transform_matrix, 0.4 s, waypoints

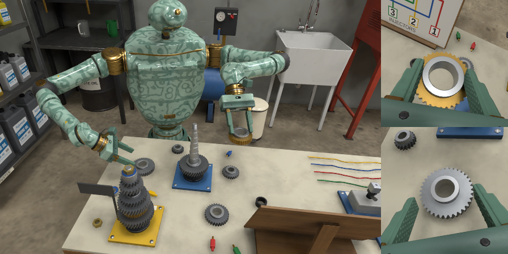R 475 -195 854, -4 76 -65, 100 5 0, 75. L 626 187 1044, 76 -3 -65, -5 -100 -1, 54. Base. Camera 1275 -118 1534, -81 16 -57, 19 98 1
right matrix: -0.031 0.999 -0.036 0.475 0.648 0.048 0.760 -0.195 0.761 0.000 -0.649 0.854; gripper: 0.075
left matrix: 0.645 -0.053 0.762 0.626 -0.042 -0.999 -0.034 0.187 0.763 -0.010 -0.646 1.044; gripper: 0.054
base: 0.000 0.000 0.000

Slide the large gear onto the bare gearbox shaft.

right matrix: -0.031 0.999 -0.036 0.474 0.648 0.047 0.760 -0.196 0.761 0.001 -0.649 0.854
left matrix: 0.596 -0.358 0.719 0.552 -0.240 -0.934 -0.267 0.059 0.766 -0.013 -0.642 1.087; gripper: 0.044
